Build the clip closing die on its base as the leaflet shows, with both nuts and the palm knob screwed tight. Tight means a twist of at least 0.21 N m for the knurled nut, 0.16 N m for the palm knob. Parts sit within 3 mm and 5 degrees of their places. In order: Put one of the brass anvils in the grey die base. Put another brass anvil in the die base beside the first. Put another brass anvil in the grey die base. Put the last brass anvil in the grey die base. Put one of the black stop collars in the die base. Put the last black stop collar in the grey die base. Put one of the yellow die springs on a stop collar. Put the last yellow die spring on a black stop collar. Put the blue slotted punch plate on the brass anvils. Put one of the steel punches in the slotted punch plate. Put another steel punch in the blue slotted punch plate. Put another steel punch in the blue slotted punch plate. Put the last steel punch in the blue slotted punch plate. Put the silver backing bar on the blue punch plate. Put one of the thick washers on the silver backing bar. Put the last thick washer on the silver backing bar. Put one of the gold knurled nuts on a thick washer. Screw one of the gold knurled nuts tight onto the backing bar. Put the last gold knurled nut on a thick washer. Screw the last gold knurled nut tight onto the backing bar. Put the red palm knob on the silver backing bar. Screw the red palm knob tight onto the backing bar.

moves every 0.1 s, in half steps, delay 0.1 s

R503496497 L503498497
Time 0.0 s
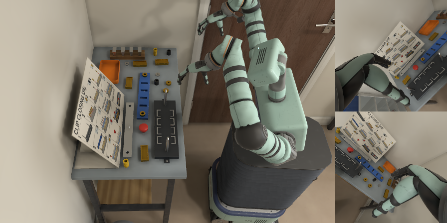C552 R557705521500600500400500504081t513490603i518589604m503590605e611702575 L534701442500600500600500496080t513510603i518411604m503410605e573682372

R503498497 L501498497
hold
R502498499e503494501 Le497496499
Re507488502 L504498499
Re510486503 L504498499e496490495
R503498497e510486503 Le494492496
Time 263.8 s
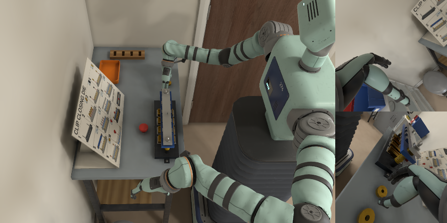C552 R512791515500600500478500402046t513510605i520568605m505569605e583737519 L500718339500600500600500504080t513510603i518411604m503410605e582655299

R502526500500500500500
R502514502
hold
hold
hold
Rt500505500i500495500m500495500
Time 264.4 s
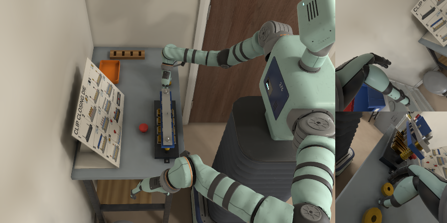C552 R512795515500600500478500402046t513510605i520568605m505569605e582737518 L500718339500600500600500504080t513510603i518411604m503410605e582655299

hold
Ri500495500m500495500
Rt500504500i500495500m500495500
Rt500504500i500495500m500495500
Rt500504500i500495500m500495500
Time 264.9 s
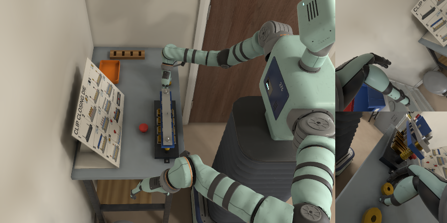C552 R512795515500600500478500402032t513516605i520560605m505561605e582737518 L499718339500600500600500504080t513510603i518411604m503410605e582655299

Rt500505500i500495500m500495500
Rt500505500i500495500m500495500
Rt500505500i500495500m500495500
Rt500504499i500498499m500498499
Rt501512497i499495499m500495498
Rt501520494i499492497m500492496
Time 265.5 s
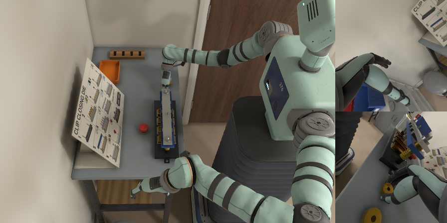C552 R512795515500600500478500402024t513519605i520556605m505556606e582737518 L500718339500600500600500504080t513510603i518411604m503410605e582655299

Rt502521493i498490497m500491496
Rt502521493i498489496m500490496
hold
Ri499488497
hold
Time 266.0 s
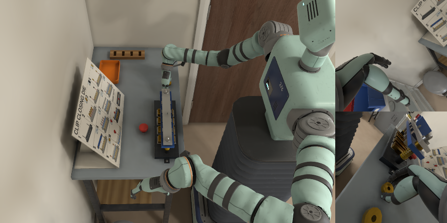C552 R512796515500600500478500402021t513522604i520556605m505555605e582737518 L500718339500600500600500504080t513510603i518411604m503410605e582655299

R502486500
R502470500500498500500
R504450499500494500500
R506430499500486500500e499492515
R509416494500478500500
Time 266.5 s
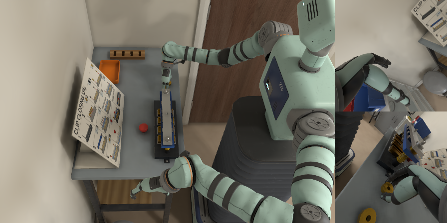C552 R512788515500600500482500402021t513522604i521556606m505555605e583736520 L499718339500600500600500504080t513510603i518411604m503410605e582655299

R511404486498472500500
R515404473498466498500
R517416462500464498500
R516428448500464498500
R515438432498464498500
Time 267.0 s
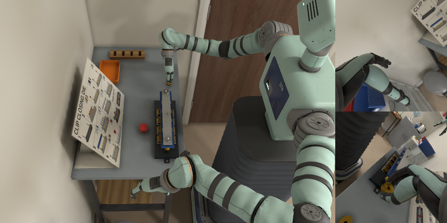C552 R515764508499600501511501401021t513522604i521556606m505555605e581729529 L500718339500600500600500504080t513510603i518411604m503410605e582655299

R515450420498462498500
R513460410498462498500e460488483
R513466402498462498500e456494472
R513474398498464498500e454494464
R514482395498464498500e453494456
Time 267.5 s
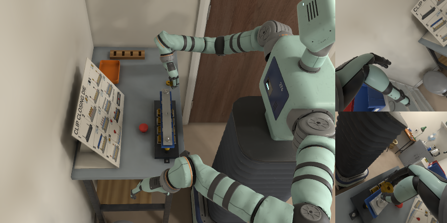C552 R519753484500600500544500410021t513522604i521556606m505555605e571726524 L499718339500600500600500504080t513510603i518411604m503410605e582655299

R516486395498462500500e453496448
R516492395498462500500e453498438
R514498395498464500500
R510502396498464500500e452488432
R507506399500464500500
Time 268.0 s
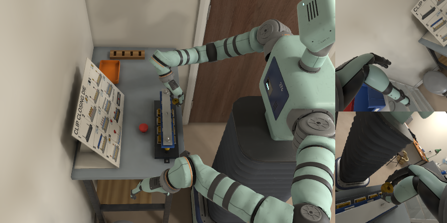C552 R522752455500600500573500431021t513522604i521556606m505555605e558724508 L500718339500600500600500504080t513510603i518411604m503410605e582655299

R500510404500464500500
R490512408498464500500
R483514414498464500500e463468403
R475516423498464502500e463454403
R474516442498466502500e473454412
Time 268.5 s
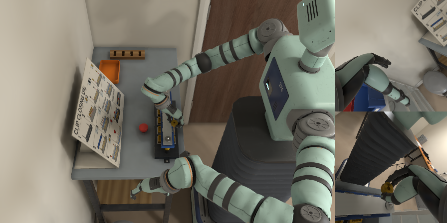C552 R519756429501600500592499461021t513522604i521556606m505555605e546716482 L499718339500600500600500504080t513510603i518411604m503410605e583655299

R481516463498470502500t503520494i497488496e484460428 L503496504
R490512482498480502500e493474453
R497502494
hold
R501496504498500502500
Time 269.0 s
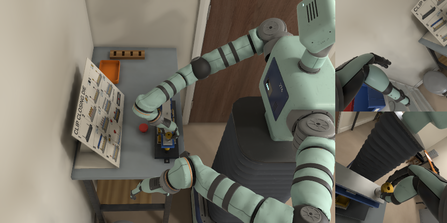C552 R514760421501600500598499479021t514521604i519556605m505555605e544710471 L500718339500600500600500504080t513510603i518411604m503410605e583655299

hold
hold
hold
hold
R505496505
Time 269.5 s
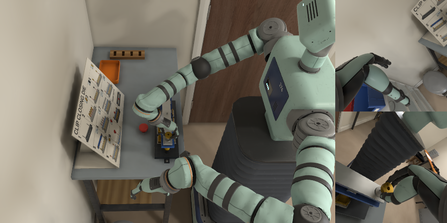C552 R514760421500600500598500479021t514521604i519556605m505555605e544710472 L499718339500600500600500504080t513510603i518411604m503410605e583655299

hold
hold
hold
Rt500521493i499488496m500492497
R502498502
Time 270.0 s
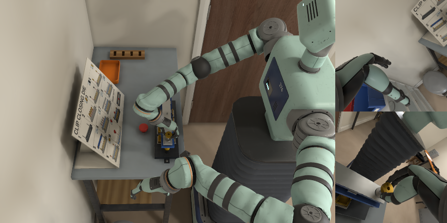C552 R515760422500600500598500479021t514521604i519556605m505555605e544711472 L500718339500600500600500504080t513510603i518411604m503410605e583655299

R503502504
R503506504502500500500
R500508502
R500508502
hold
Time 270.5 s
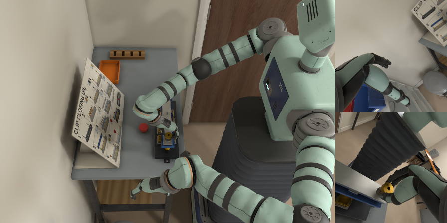C552 R514762421500600500598500479021t513521604i520555605m506555605e544711470 L500718339500600500600500504080t513510603i518411604m503410605e583655299

hold
hold
R503502504
R503506504
hold
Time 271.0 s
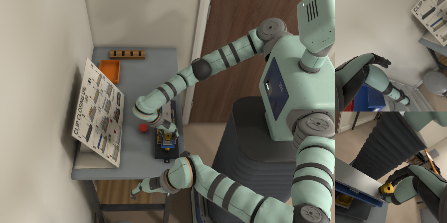C552 R514764421500600500598500479021t512521604i520555605m506555605e545711470 L500718339500600500600500504080t513510603i518411604m503410605e583655299

Rt504521494m499491497
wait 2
R505498503500542500500
R502500502500584500500t504520494i498490497m500492497
R503500504498598500500
R503498506498600500500
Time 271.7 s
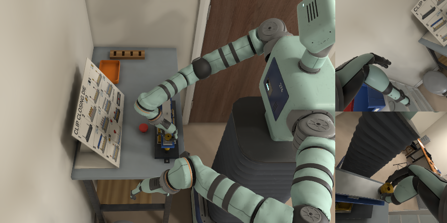C552 R514764421500600501582500443021t513521605i520555605m505554605e548719482 L499718339500600500600500504080t513510603i518411604m503410605e582655299

R503500504500602500500t503519494m500493498
R503500504500602500500e552552559
R503500504498600500500
R503500504498600502500e558548534
R503500504498600502500
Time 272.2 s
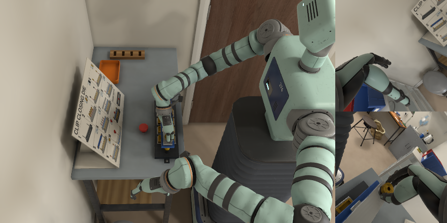C552 R514764421500600501501501400021t513521604i520555605m505555605e562732497 L500718339500600500600500504080t513510603i518411604m503410605e583655299

R503500504498600500500e557544499
R505500503500600500500
R505500503500602500500
R503500504500602502500e529524462
R505500503500602502500e498502470
